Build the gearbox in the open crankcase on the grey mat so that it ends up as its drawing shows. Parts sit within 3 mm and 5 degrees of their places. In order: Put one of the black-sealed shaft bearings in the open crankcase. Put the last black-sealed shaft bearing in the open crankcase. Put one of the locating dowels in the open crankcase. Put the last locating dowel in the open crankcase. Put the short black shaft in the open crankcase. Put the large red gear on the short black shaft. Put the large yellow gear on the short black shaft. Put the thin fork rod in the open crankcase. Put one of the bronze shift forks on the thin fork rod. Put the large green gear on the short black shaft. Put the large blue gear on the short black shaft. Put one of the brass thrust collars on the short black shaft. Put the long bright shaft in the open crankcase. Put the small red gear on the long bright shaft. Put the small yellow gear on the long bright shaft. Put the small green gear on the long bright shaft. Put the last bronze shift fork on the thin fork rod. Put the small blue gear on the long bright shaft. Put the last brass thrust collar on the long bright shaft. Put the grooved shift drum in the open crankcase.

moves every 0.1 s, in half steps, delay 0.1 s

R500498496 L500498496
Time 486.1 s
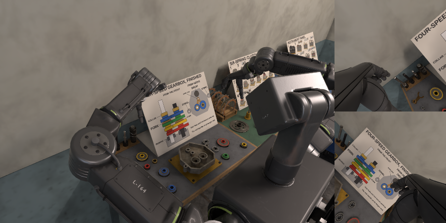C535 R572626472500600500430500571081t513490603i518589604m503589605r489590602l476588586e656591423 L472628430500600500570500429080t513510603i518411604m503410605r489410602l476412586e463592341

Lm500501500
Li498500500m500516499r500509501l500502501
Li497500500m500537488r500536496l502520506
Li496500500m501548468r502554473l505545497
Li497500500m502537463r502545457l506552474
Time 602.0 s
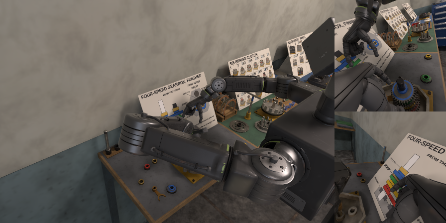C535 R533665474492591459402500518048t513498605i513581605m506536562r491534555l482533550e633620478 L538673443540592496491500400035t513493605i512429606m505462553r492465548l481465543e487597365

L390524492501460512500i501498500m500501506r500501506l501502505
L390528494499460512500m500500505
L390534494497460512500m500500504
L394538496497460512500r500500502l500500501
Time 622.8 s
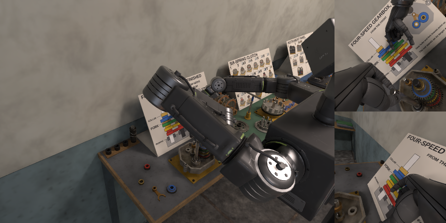C535 R533665474493591459402500518048t513498605i513581605m506536562r491534555l482533550e633621479 L537662435496600502564504423005t517473604i513448606m505462553r491464547l482465543e503574382

L459504482505504492500t500502500i500497500
L431520469509506487500t499508500i500492500m500501504r500501503l500501503
L407538459512508481500t498509500i500492499e407570373
L394550456514510479500t497507500m500501507r500502506l500502505e402602342
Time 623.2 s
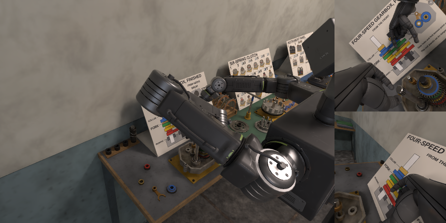C535 R533665475492591458402500518048t513498605i513581605m506536562r491534555l482533550e633621479 L531663433500600504563503422009t516476604i513445606m505463553r491464547l482465543e497575375

L385556461514510479500i500497500m500500505e420620330
L384560473514510479500m500500505r500500503l500500502e448610344
L383562485514510479500t499501500r500500502l501500501e474590375
L384562499514510479500l501500501e488566416
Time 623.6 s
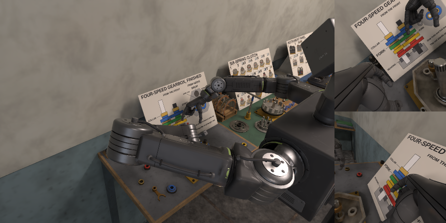C535 R533665474493591459402500518048t513498605i513581605m506536562r491534555l482533550e633620479 L513672427514598511558501419019t513483604i513438605m505464560r491466553l481467548e482593348

L384562511514510479500m500500501r500500502l501500502e498546460
L388562518512508477500e500526500
Re496498500 L396560520512508479500r500500501l500500501e502504538
L412548518512506483500
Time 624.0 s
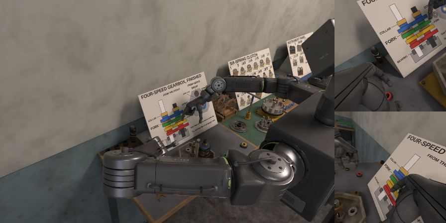C535 R533665474493591459402500518048t513498605i513581605m506536562r491534555l482533550e633621479 L493684428528595517553500415019t513483604i513438606m505464562r491466555l482467550e481602338

L434530516511504489500
L461514510507502495500
L484504504
hold
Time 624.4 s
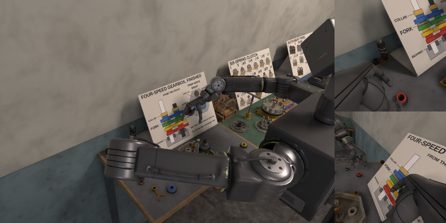C535 R533665474493591459402500518048t513498605i513581605m506536562r491534555l482533550e633620479 L480691431537591521550500413020t513483604i513438606m505464562r491466555l482467550e482600347

hold
hold
L506514501
L512530501
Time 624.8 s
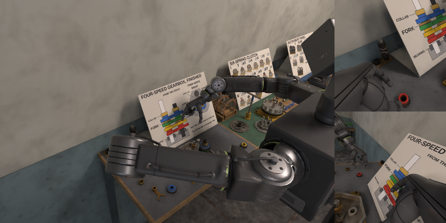C535 R533665474493591459402500518048t513498605i513581605m506536562r491534555l482533550e633620479 L480691431537591521550500413020t513483604i513438606m505464562r491466555l482467550e482600348

L518542504
L520544506
L516536505
L512526503
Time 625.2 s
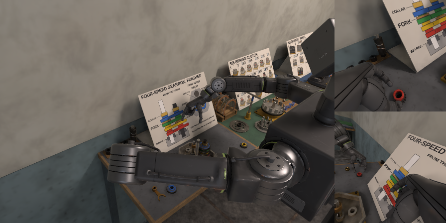C535 R533665474493591459402500518048t513498605i513581605m506536562r491534555l482533550e633620479 L482697432537591521550500413020t513483604i513438606m505464562r491466555l482467550e482607348

L508512501
hold
hold
hold
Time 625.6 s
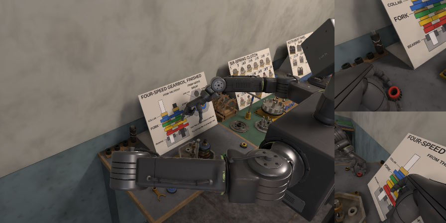C535 R533665474493591459402500518048t513498605i513581605m506536562r491534555l482533550e633620479 L483700432537591521550500413019t513483604i513438606m505464562r491466555l482467550e483611347

hold
hold
Le502508502
Lt499500500e501516492
Le501526484
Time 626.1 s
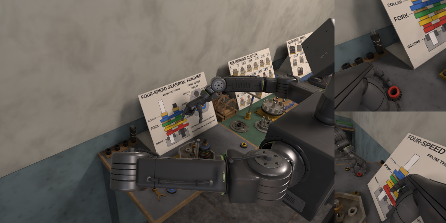C535 R533665474493591459402500518048t513498605i513581605m506536562r491534555l482533550e633620479 L483700432537591521550500413019t513483604i513438606m505464562r491466555l482467550e483611347

L504502498e502536476
Le507548469
Le512560463
Le516566461
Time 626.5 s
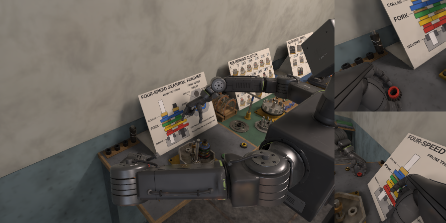C535 R533665474493591459402500518048t513498605i513581605m506536562r491534555l482533550e633621479 L483700432537591521550500413019t512483604i513438606m505464562r491466555l482467550e483616343

Lt500501501e519570464
L502500500e525572468
Le529572473
Le534574477
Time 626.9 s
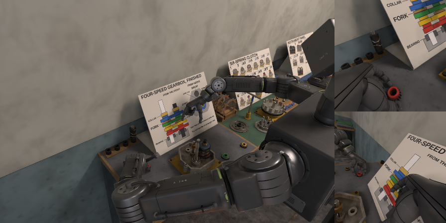C535 R533665474493591459402500518048t513498605i513581605m506536562r491534555l482533550e633620479 L483700433537591521549500413019t512483605i513438606m505464562r491466555l482467550e486628336

Lt501501500e538574479
Le543576486
L500502496e541566492
Le528542497
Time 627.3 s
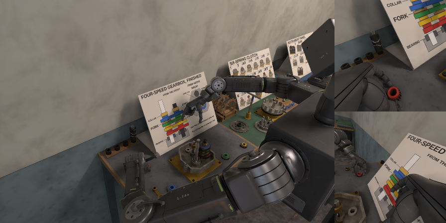C535 R533665474493591459402500518048t513498605i513581605m506536562r491534555l482533550e633620479 L483700433537591521549500413020t513483605i513438606m505464562r491466555l482467550e492640332

hold
hold
hold
L502498500500502500500t498498500i499503500
L502498500500504500500t499494500i500506500
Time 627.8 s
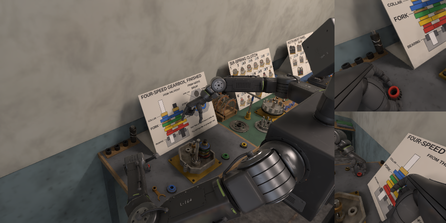C535 R533665474493591459402500518048t513498605i513581605m506536562r491534555l482533550e633620479 L483700432537591521550500413019t514483605i513438606m505464562r491466555l482467550e495645331

hold
Lt499494500i500507500
Lt499494500i500506500
Lt499498499i500503499
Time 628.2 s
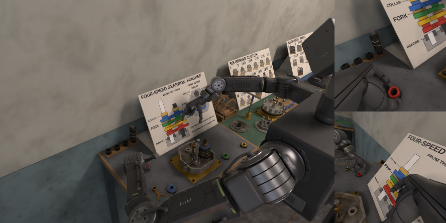C535 R533665474493591459402500518048t513498605i513581605m506536562r491534555l482533550e633620479 L483700432537591520548500412013t514479605i513443606m505464562r491466555l482467550e495645332

L502498498t500492498i501508498m500500499
Lt501487496i502513496m500500497r500500497l501500498
Lt501488497i502511497
Lt500493498i501507498m500500497
Lm500500497r500500498l501500498
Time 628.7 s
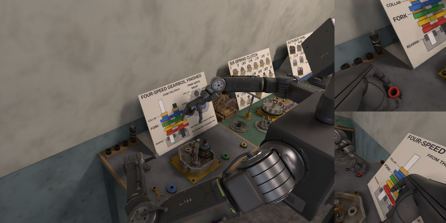C535 R533665474493591459402500518048t513498605i513581605m506536562r491534555l482533550e633620479 L483700432537591520548500412011t513477605i513445606m505464560r491466553l482467548e495645331

Lr500500498
Lm500500497r500500498l500500498
L502494500
L508476499r500499498l500499499
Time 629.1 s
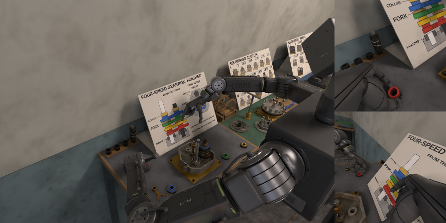C535 R533665474493591459402500518048t513498605i513581605m506536562r491534555l482533550e633620479 L483700432537591520548500412011t513478605i513445605m505463557r491466551l483467546e495645331

L520450500
L540426500
L560408502t501491498i501508498m500499499r500499499l500499499
L572400501t501489497i501510497m500499498r500499498
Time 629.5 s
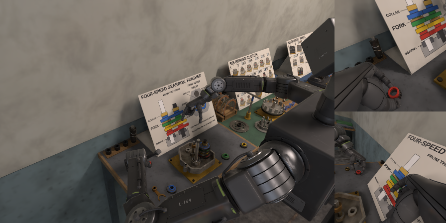C535 R533665474493591459402500518048t513498605i513581605m506536562r491534555l482533550e633620479 L486693433537591521548500412011t513478604i513445605m506463556r492465549l482466545e494643330

L578396501500500500500t501488497i501511497l500499498
L580396501t502486496i502513496
L580396501t502485496i503514496m500500499
L580394503500500500500
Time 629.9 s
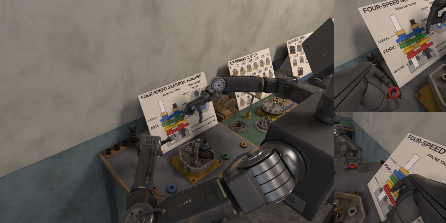C535 R533665474493591459402500518048t513498605i513581605m506536562r491534555l482533550e633620479 L499676433536591521549500413011t513478604i512445605m506462554r492464548l482465543e492640328

L582396502t501485496i502515495r500499499
L592408503
L602424504500500498500e491488553
L612456504e489480557
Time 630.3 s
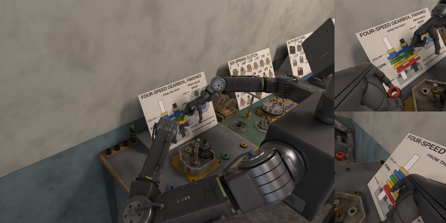C535 R533665474493591459402500518048t513498605i513581605m506536562r491534555l482533550e633620479 L512658434536591521549501413011t514477604i513445605m506463553r492464547l482465543e491638332

L614486503e488474559
L598510501498500498500e493480552
L572518499e500496538
L540514500500500500500e504504522
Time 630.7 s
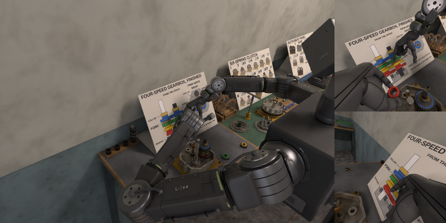C535 R533665474493591459402500518048t513498605i513581605m506536562r491534555l482533550e633620479 L531654435536591521550501413011t514477604i513445605m506463553r492463547l482465543e489634342

L518508498t501487496i502512496e503504510
Lt500492498i501508498
Lt500493499i501506499r500501501
Lm500500501
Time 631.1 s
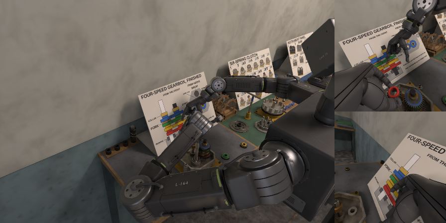C535 R533665474493591459402500518048t513498605i513581605m506536562r491534555l482533550e633620479 L536656435536591521550501413011t513477604i512445605m506463553r492463547l482465543e489635344

Li501507498l500500501
L502502500i501508498
L502506500
L504512500
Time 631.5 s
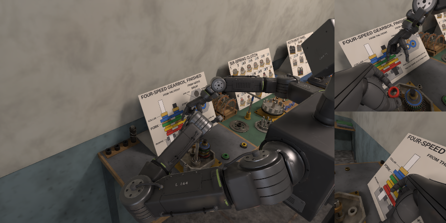C535 R533665474493591459402500518048t513498605i513581605m506536562r491534555l482533550e633620479 L536656435536591521550500413011t513478605i512444605m506463554r492464548l482465544e489635344

L502518498
L502530498
L500544498
L500568498
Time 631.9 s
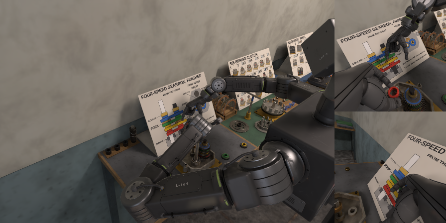C535 R533665474493591459402500518048t513498605i513581605m506536562r491534555l482533550e633620479 L536659435536591521550500413011t513478605i512444605m506463554r492464548l482465544e490636344

L500588498
L500602496
L500600496t501491498i502509498
L502584496t501490497i502510497e519526486
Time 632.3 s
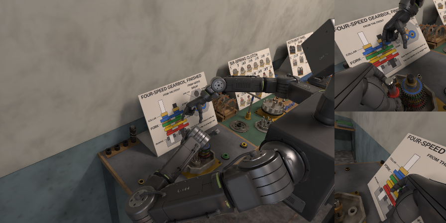C535 R533665474493591459402500518048t513498605i513581605m506536562r491534555l482533550e633620479 L536671435536591521550500413011t513478605i512444605m506463554r492464548l482465544e493642340

L502560498t501488497i502512497l500500499e513518493
L502534498t501487496i501513496m500500499r500499499
Lt501486496i502514496
L500502498t501490497i501510497
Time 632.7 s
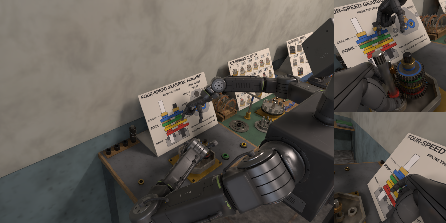C535 R533665474493591459402500518048t513498605i513581605m506536562r491534555l482533550e633620479 L536685435536591521550500413011t513477605i513445605m506463554r492464548l481465544e496646338

Lt500494498i501507498
Lm500500501r500501501
Lt501495499i501505499l501500501
L500498498t500498500i500502500m500500501r499500500l500500501
L502496498t500499500i500499500m500500499r500499499l500500499
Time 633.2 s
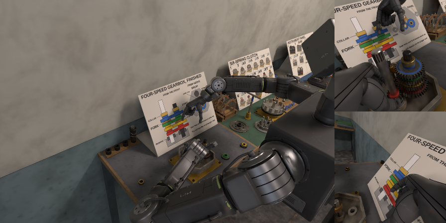C535 R533665474493591459402500518048t513498605i513581605m506536562r491534555l482533550e633620479 L536686435536591521550500413012t513478604i513445605m506463554r492464548l482465543e496646338

Lt500501500i500499500m500500499l500500499
L502492498t500501500i500498500
L500474498t500502500i500498500
L500448498t500505500i500495500m500500502r500501501l500500501
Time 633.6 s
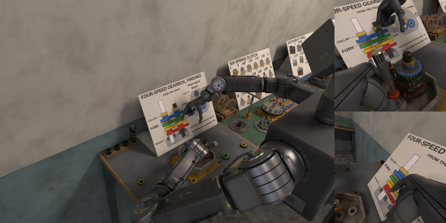C535 R533665474493591459402500518048t513498605i513581605m506536562r491534555l482533550e633620479 L536685435536591521550500413014t513479605i512442606m506463553r492464547l481465543e496646338

L500414498m500500505l500501503
L502390500500502500500m500501506r500502505
L510378501500504500500m500501506r500501503l501502505e473450536
L522378506m500500505r500502504l500500503e475446550
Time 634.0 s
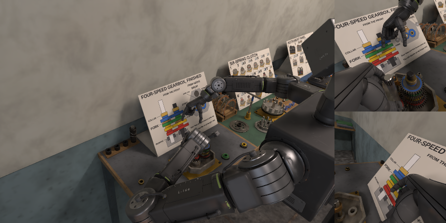C535 R533665474493591459402500518048t513498605i513581605m506536562r491534555l482533550e633620479 L536670435536591521550501413021t513484605i512438606m506463558r492465550l481466545e493642340

L547390516500506500500t499500500r500501504e479438574
L572410527500506500500l500500501e487430599
L597440535500508500500r500500503l501501502e499428616
L611468541e514430626
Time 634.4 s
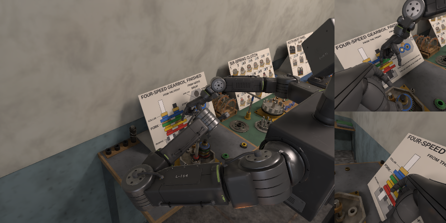C535 R533665474493591459402500518048t513498605i513581605m506536562r491534555l482533550e633620479 L545652438537591520547501412021t512484605i512438606m506463562r492467554l481466548e489632351

L618486543498506500500e530430629
L620496543500506500500e547444625
L618506545500508500500e562470614
L614518547e575500601
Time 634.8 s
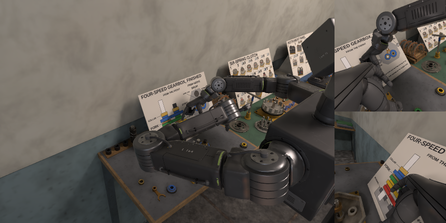C535 R533665474493591459402500518048t513498605i513581605m506536562r491534555l482533550e633620479 L565650446537591518544500410021t512484605i512438606m506463562r492467555l482467550e494620374

L606536550500506498500e579524584
L595556553500506498500e578538566
L578578551500508498500e570548545
L562594550e561552530
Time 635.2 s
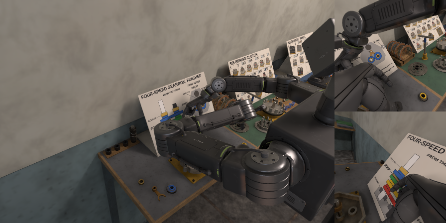C535 R533665474493591459402500518048t513498605i513581605m506536562r491534555l482533550e633620479 L583657456538591516540499408021t512484605i512438606m506463562r492467555l482467550e507622390

L546606548502506498500e556554519
L540610548502506500500e557560511
L536610548502506500500e562578498
L534604543502506498500e570594484
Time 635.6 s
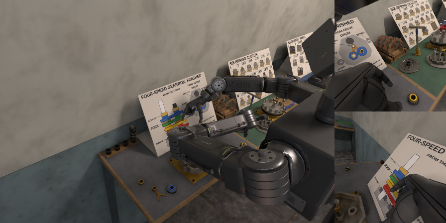C535 R533665474493591459402500518048t513498605i513581605m506536562r491534555l482533550e633620479 L592675465539591514536499407021t512484605i512438606m506463562r492467555l482467550e518631395

L527588535e564590478
L518566524502502500500e554570479
L509540513e534542485
L502518502502500500500
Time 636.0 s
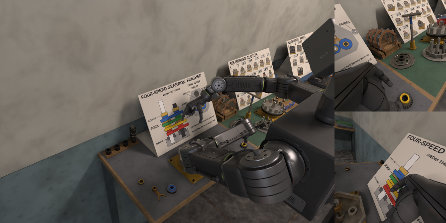C535 R533665474493591459402500518048t513498605i513581605m506536562r491534555l482533550e633620479 L596688471540591514534499406021t512484605i512438606m506463562r492467555l482467550e529644393

L500506498
hold
hold
hold
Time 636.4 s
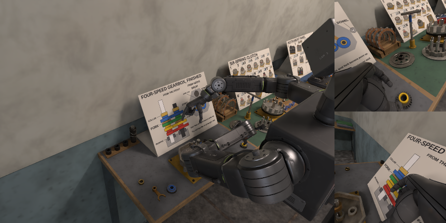C535 R533665474493591459402500518048t513498605i513581605m506536562r491534555l482533550e633620479 L597691472540591514534500406021t512484605i512438606m506463562r492467555l482467550e531647392

hold
hold
L496500496
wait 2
L500498498
hold
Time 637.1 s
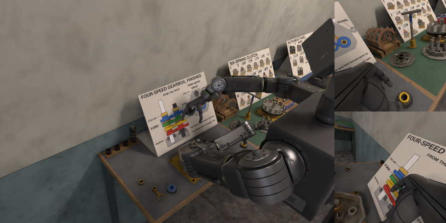C535 R533665474493591459402500518048t513498605i513581605m506536562r491534555l482533550e633620479 L597691472540591514534500406021t512484605i512438606m506463562r492467555l482467550e531647392

hold
L506512499t500502500i500498500
L514528499
L520540502i500498500
L520542504
